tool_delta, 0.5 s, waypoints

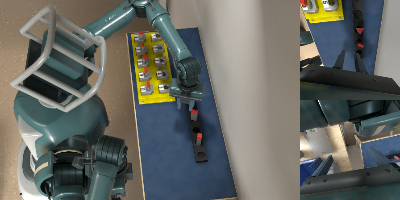R -95 1125 524, 0 100 0, -11 0 99, 110. L 114 1333 937, -1 100 0, 98 1 -21, 29. Base. Camera 1429, -1 81 59, 100 1 0

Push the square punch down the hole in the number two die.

R500500500500500500500 L427563520499500494500 B500500500
